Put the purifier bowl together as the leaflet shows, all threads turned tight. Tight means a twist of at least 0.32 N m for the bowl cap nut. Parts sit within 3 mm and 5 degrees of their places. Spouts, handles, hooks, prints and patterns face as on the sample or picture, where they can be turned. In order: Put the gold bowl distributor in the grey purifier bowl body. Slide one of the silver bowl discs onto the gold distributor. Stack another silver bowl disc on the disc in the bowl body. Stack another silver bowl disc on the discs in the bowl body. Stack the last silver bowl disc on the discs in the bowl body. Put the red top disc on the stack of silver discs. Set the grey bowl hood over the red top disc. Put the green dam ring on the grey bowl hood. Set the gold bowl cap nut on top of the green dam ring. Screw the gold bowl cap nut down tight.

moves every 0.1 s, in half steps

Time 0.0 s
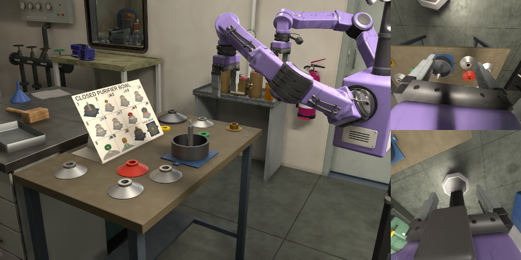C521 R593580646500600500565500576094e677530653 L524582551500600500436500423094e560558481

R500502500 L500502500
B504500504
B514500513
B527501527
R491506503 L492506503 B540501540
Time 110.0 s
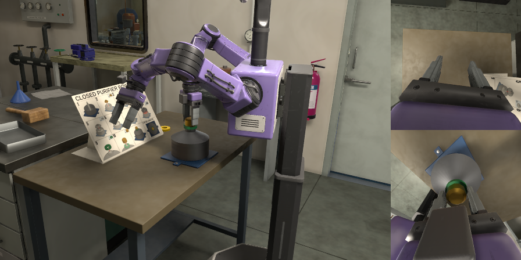C521 R495626599500600500446500584052e515546677 L432612549463583458424500565062e490547500

R500502500500628500500e506490496
R502502500500642500500
R502502500500648500500
R502502500500648500500
R502502500500650500500e506488494
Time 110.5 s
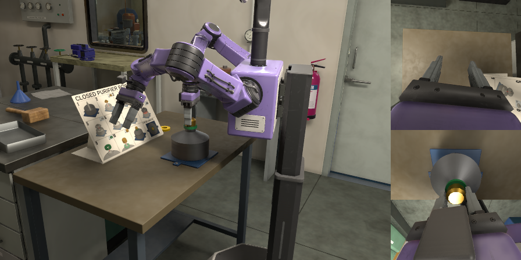C521 R495626599500600500544500590045e516544676 L432612549463583458424500565062e490547500

R502502500500650500500
R502502500500650500500
R502502500500650500500e510484493
R500502498500650500500
R500502498500650500500
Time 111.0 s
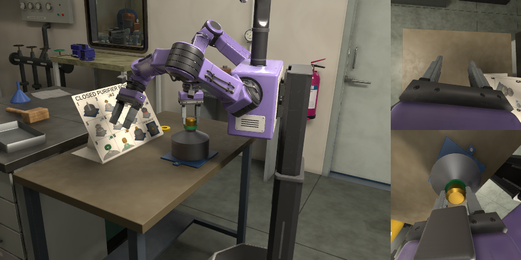C521 R495626599500600500600500509045e517541675 L432612549463583458424500565062e490547500

R500502498500650500500e510482491
R500502498500650500500
R500502498500650500500
R500502498500648500500e515480489
R500502500500648500500
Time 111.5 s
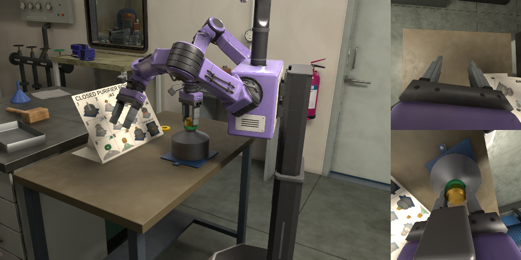C521 R495626599500600500560500420045e519538673 L432612549463583458424500565062e490547500

R500502500500650500500
R500502500500650500500e517476483
R500502500500650500500
R500502500500650500500
R500502500500650500500e523474477
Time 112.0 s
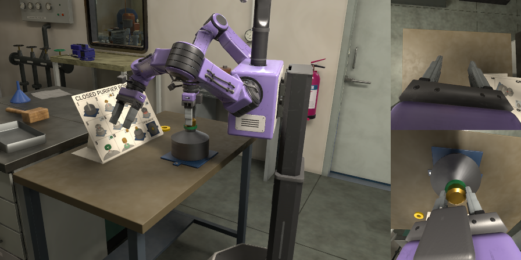C521 R495626599500600500463500407045e522534669 L432612549463583458424500565062e490547500

R500502500500650500500
R500502500500650500500
R500502500500652500500e528472469
R500502500500476500500
hold
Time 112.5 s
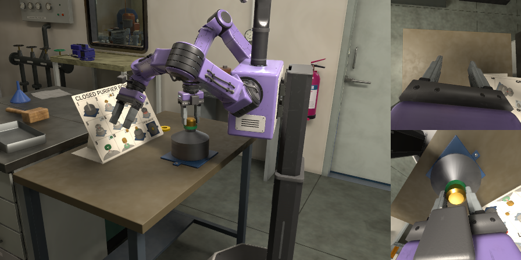C521 R495626599500600500413500451046e526530665 L432612548463583458424500565062e490547500

hold
hold
hold
R498502502500502500500
R498502502500516500500
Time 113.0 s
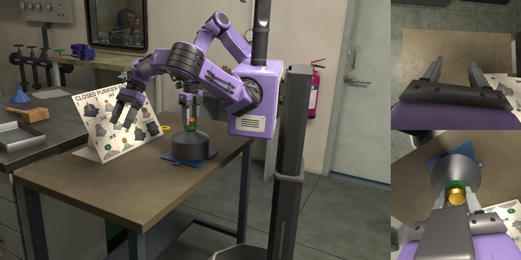C521 R495626599500600500431500428045e524532667 L432612549463583458424500565062e490547500

R498502502500526500500
R498502502500530500500
R498502502500532500500
R498502502500534500500
R500502500500498500500
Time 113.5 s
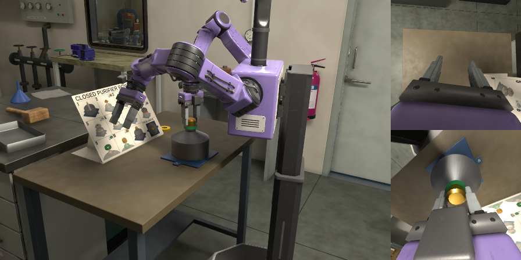C521 R495626599500600500420500441045e525531667 L432612549463583458424500565062e490547500

hold
hold
hold
hold
R500502500500500500500
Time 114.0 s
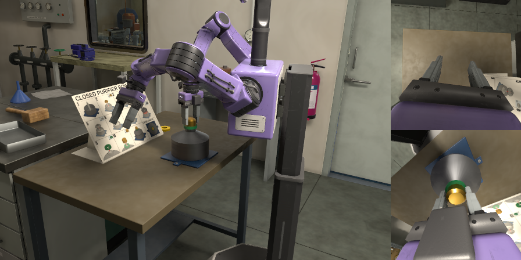C521 R495626599500600500421500438045e525531667 L432612549463583458424500565062e490547500

R500502500500508500500
R500502500500510500500
hold
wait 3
R500502500500508500516
hold
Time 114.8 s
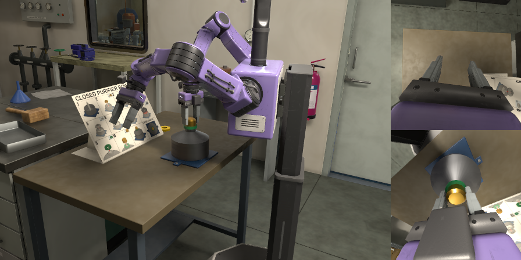C521 R495626599500600500421500439045e525531667 L432612549463583458424500565062e490547500

hold
hold
R500498500
R500476502504502502500
R500450502506504504500
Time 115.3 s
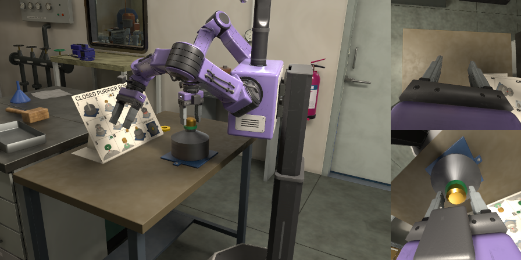C521 R495625599500600500419500442061e525531667 L432612549463583458424500565062e490547500

R500426502508502504500
R502412502506500504500
R509416512502496502500
R519430523500494500500
R532450544496492498500e545482554
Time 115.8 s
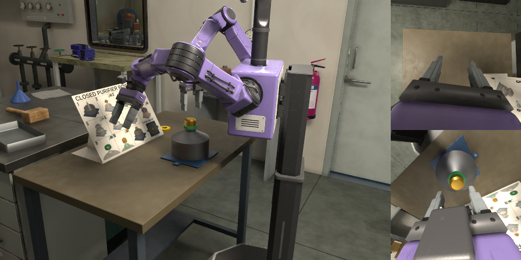C521 R496609601497600503419500442061e532526670 L432612548463583458424500565062e490547500

R543464562494492496500
R554474585494494494500
R561478599494498494500
R561484595498504496500
R558490581500508498500
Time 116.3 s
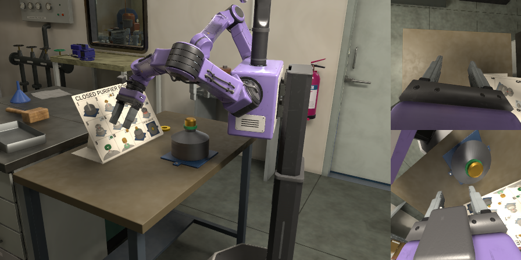C521 R505603614500600499421500439061e544525687 L432612549463583458424500565062e490547500

R541496552
hold
hold
R502502502
hold
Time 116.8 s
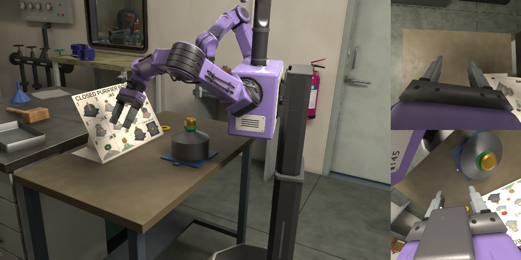C521 R511602622500600500419500442061e550526694 L432612549463583458424500565062e490547500

hold
hold
hold
hold
hold
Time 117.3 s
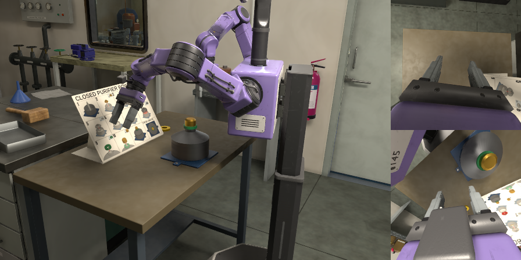C521 R511602623500600500419500442061e550525694 L432612549463583458424500565062e490547500

hold
hold
hold
hold
hold
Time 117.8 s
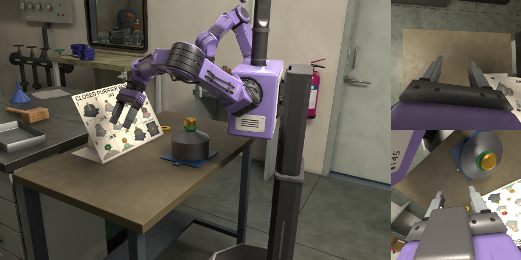C521 R511602623500600500419500442061e550525694 L432612549463583458424500565062e490547500

done
